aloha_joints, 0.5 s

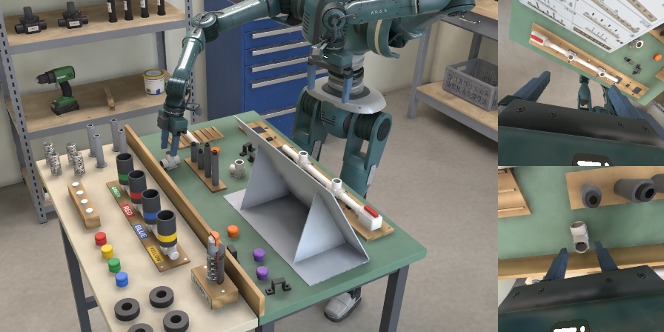R joints 76 25 -99 59 -103 63 47, 613 -202 67, 20 -4 -98, 14 99 -1, 50. L joints -34 130 44 118 120 -77 50, 383 242 344, 0 0 -100, 0 -100 0, 110. Torso joints 489. Base. Camera 1554 1145 997, -59 -61 -52, -72 69 1
[-0.600, 2.273, 0.759, 2.052, 2.090, -1.343, 0.875, 1.00, 1.328, 0.438, -1.734, 1.030, -1.792, 1.092, 0.821, 0.45, 0.489, 0.000, 0.000, 0.000]

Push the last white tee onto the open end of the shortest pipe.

[-0.600, 2.273, 0.759, 2.053, 2.090, -1.343, 0.875, 1.00, 1.257, 0.397, -1.739, 0.940, -1.804, 1.017, 0.787, 0.45, 0.489, 0.000, 0.000, 0.000]
